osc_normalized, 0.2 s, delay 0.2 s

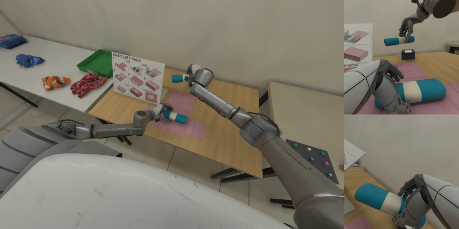R 783 154 186, 31 31 -90, 87 29 40, 49, tips 13 15 134, 26 79 136, 7 82 135, -11 84 131. L 530 201 41, 29 -53 -80, -96 -16 -23, 67, tips 12 -9 134, 25 -93 136, 6 -92 135, -11 -93 131. Base. Head 21 56. Camera 122 28 705, 52 20 -83, 36 -93 0

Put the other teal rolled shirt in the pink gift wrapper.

[0.000, 0.000, 0.000, 0.000, 0.000, 0.000, 0.33, 0.000, 0.000, 0.000, 0.000, 0.000, 0.000, 0.000, 0.000, 0.000, 0.000, 0.000, 0.000, -0.002, 0.001, 0.158, 0.000, 0.000, 0.000, -0.30, 0.000, 0.000, 0.000, 0.000, 0.000, 0.000, 0.000, 0.000, 0.000, 0.000, 0.000, 0.000, 0.000, 0.000, 0.000, 0.000, 0.000]
